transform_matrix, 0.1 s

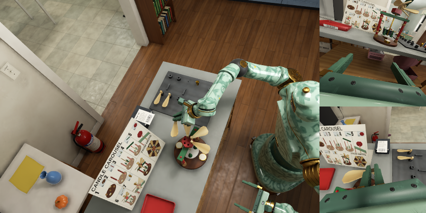R 717 -51 277, 73 -13 -67, -15 -99 2, 10. L 432 289 17, 87 -47 -17, -47 -88 4, 110. Base. Camera 598 398 1263, 18 -46 -87, -98 1 -20
right matrix: 0.662 -0.150 0.735 0.717 -0.082 -0.988 -0.128 -0.051 0.745 0.025 -0.666 0.277; gripper: 0.010
left matrix: 0.164 -0.473 0.866 0.432 -0.049 -0.880 -0.472 0.289 0.985 0.035 -0.167 0.017; gripper: 0.110
base: 0.000 0.000 0.000

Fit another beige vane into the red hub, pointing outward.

right matrix: 0.665 -0.098 0.741 0.705 -0.053 -0.995 -0.084 0.000 0.745 0.016 -0.667 0.285; gripper: 0.000
left matrix: 0.163 -0.474 0.865 0.432 -0.049 -0.880 -0.473 0.289 0.985 0.035 -0.167 0.017
